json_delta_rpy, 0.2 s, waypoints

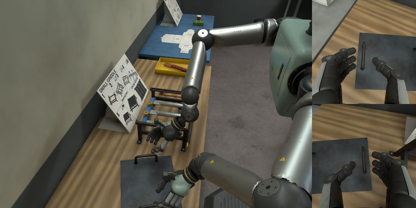R 572 126 118, 62 22 -75, 35 -94 2, 40, tips 0 -30 145, 23 28 147, 0 28 147, -23 28 147. L 488 362 106, 62 23 -75, 34 -94 0, 40, tips 0 30 145, 23 -28 147, 0 -28 147, -23 -28 147. Base. Camera 388 836 933, 18 -76 -62, -97 -23 -1

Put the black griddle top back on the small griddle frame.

{"right": {"position": {"x": 0.3, "y": 2.0, "z": -12.1}, "rotation": {"roll": 0.3, "pitch": -0.5, "yaw": 0.7}, "thumb": {"thumb_x": 0.0, "thumb_y": -0.2, "thumb_z": 0.0}, "index": {"index_x": 0.0, "index_y": 0.1, "index_z": -0.1}, "middle": {"middle_x": 0.0, "middle_y": -0.3, "middle_z": 0.0}, "ring": {"ring_x": 0.0, "ring_y": 0.1, "ring_z": -0.1}}, "left": {"position": {"x": -0.6, "y": -0.5, "z": 0.5}, "rotation": {"roll": -0.1, "pitch": -0.1, "yaw": -0.1}, "thumb": {"thumb_x": 0.0, "thumb_y": 0.2, "thumb_z": 0.0}, "index": {"index_x": 0.0, "index_y": -0.1, "index_z": -0.1}, "middle": {"middle_x": 0.0, "middle_y": -0.1, "middle_z": -0.1}, "ring": {"ring_x": 0.0, "ring_y": -0.1, "ring_z": -0.1}}, "base": {"forward": 0.0, "left": 0.1, "turn_left": 0.0}}
